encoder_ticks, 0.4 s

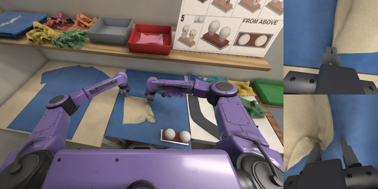R joints 80 25 74 87 -75 -82 10, 496 -70 22, 0 0 -100, 98 -20 0, 50. L joints 64 30 98 80 -82 -97 -22, 543 135 21, 0 0 -100, -98 19 0, 2. Torso joints 752. Base. Head 0 57. Camera 120 0 694, 54 0 -84, 0 -100 0
2959,2328,2887,3041,1192,1112,2167,50,2772,2392,3166,2954,1117,944,1795,2,752,0,0,2048,2048,2701

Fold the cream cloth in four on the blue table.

2997,2354,2889,3073,1227,1089,2171,50,2772,2392,3166,2954,1117,944,1795,5,752,0,0,2048,2050,2701
